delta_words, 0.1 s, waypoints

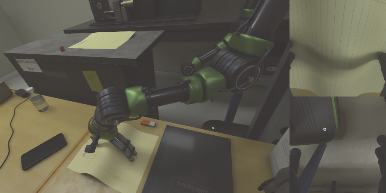R 287 631 745, 13 99 3, -90 10 43, 126, tips 0 -75 146, 12 74 147, -12 74 147. L -174 448 296, 0 100 0, -92 0 38, 126, tips 0 80 141, 12 -81 141, -12 -81 142. Camera 1219, -8 60 79, 99 13 0

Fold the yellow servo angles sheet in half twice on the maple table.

R right 0 tipaway 0 L right 1 up 1 tipaway 0 close 10t500483508i500514507m500514507
